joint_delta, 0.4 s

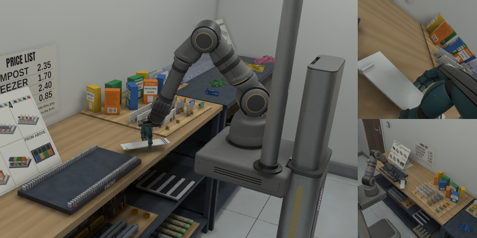R joints -30 34 -18 126 -91 20 144, 456 10 38, 0 0 -100, 77 -64 0, 45, tips 12 8 105, 18 66 105, 3 67 105. Torso joints 579. Base. Camera -327 1377 757, 40 -84 -36, -89 -45 6

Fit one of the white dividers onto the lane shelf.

R501483501506524504470485t501513499i500492499m500496499 B500500500
